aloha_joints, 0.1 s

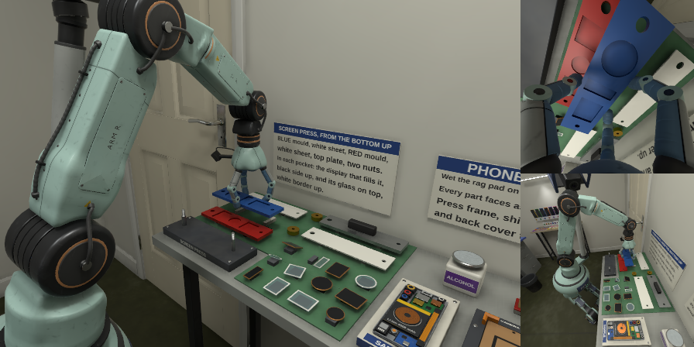R joints -41 11 105 -10 55 13, 344 286 58, 1 0 -100, 84 54 1, 70, tips 0 -48 147, 35 22 146, -35 22 146. Torso joints 106. Base. Camera 147 -530 422, 25 91 -33, 96 -27 0
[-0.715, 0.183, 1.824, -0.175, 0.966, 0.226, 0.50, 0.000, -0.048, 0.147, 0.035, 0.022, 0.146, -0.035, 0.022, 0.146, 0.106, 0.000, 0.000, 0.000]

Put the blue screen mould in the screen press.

[-0.733, 0.051, 1.972, -0.178, 0.959, 0.247, 0.39, 0.000, -0.037, 0.145, 0.032, 0.014, 0.145, -0.031, 0.014, 0.145, 0.106, 0.000, 0.000, 0.000]
